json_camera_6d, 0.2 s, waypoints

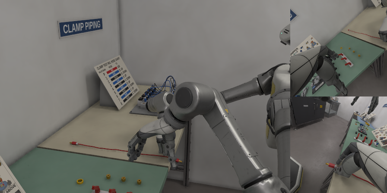R 112 246 1126, 21 94 27, -30 33 -90, 3, tips 16 37 134, 17 65 136, 7 47 80, -11 44 72. L 29 179 776, 1 95 32, 89 13 -43, 104, tips 9 10 133, 25 -112 135, 7 -113 135, -11 -113 131. Base. Camera 1469, -1 -95 -32
{"right": {"position": [0.112, 0.246, 1.126], "rotation": [0.931, -0.106, -0.348, -0.298, 0.328, -0.897], "gripper": 0.003, "thumb": [0.016, 0.037, 0.134], "index": [0.017, 0.065, 0.136], "middle": [0.007, 0.047, 0.080], "ring": [-0.011, 0.044, 0.072]}, "left": {"position": [0.029, 0.179, 0.776], "rotation": [0.448, -0.290, 0.846, 0.894, 0.131, -0.429], "gripper": 0.104, "thumb": [0.009, 0.010, 0.133], "index": [0.025, -0.112, 0.135], "middle": [0.007, -0.113, 0.135], "ring": [-0.011, -0.113, 0.131]}, "base": [0.000, 0.000, 0.000]}

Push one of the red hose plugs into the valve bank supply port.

{"right": {"position": [0.113, 0.249, 1.126], "rotation": [0.888, -0.184, -0.421, -0.322, 0.405, -0.856], "gripper": 0.012, "thumb": [0.016, 0.030, 0.134], "index": [0.016, 0.071, 0.135], "middle": [0.007, 0.047, 0.080], "ring": [-0.011, 0.043, 0.072]}, "left": {"position": [0.028, 0.180, 0.776], "rotation": [0.448, -0.291, 0.845, 0.894, 0.131, -0.429], "gripper": 0.104, "thumb": [0.009, 0.010, 0.133], "index": [0.025, -0.112, 0.135], "middle": [0.007, -0.113, 0.135], "ring": [-0.011, -0.113, 0.131]}, "base": [0.000, 0.000, 0.000]}
